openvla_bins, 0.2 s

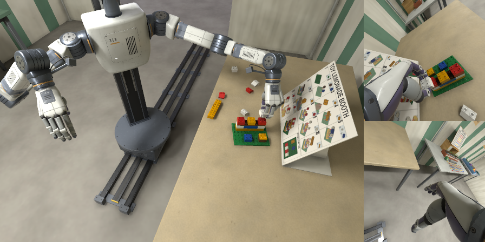R -389 8 754, 3 65 76, 44 67 -59, 96, tips 15 -12 123, 21 106 124, 4 106 125, -13 107 122, -28 104 102. L 369 -39 975, 1 66 76, 0 -76 66, 26, tips 15 -26 124, 23 -66 125, 6 -66 125, -10 -42 56, -22 -41 51. Base. Camera 838, -3 -65 -76

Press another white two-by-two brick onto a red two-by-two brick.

128 128 128 128 128 128 255 128 128 128 128 128 128 128 128 128 128 128 128 128 128 128 128 136 127 130 133 133 30 128 128 128 128 128 128 128 128 128 128 128 128 128 128 128 128 128 128
